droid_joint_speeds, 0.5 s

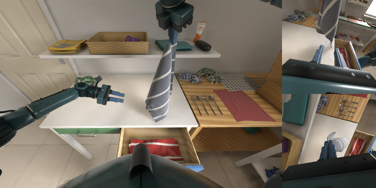R joints 123 20 -95 82 88 -103 -64, 537 -124 1293, 42 -29 -86, -81 -55 -21, 2. L joints 56 46 -70 79 143 -57 -90, 510 107 1003, 2 -95 -31, -100 -2 0, 34. Torso joints 471. Base. Head 0 43. Camera 112 0 1404, 73 0 -68, 0 -100 0

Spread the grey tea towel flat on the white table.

[0.05, -0.12, -0.14, 0.10, -0.28, 0.00, -0.27, 1.00, 0.00, 0.00, 0.00, 0.00, 0.00, 0.00, 0.00, 0.69, 0.000, 0.000, 0.000, 0.000, 0.00, 0.00]
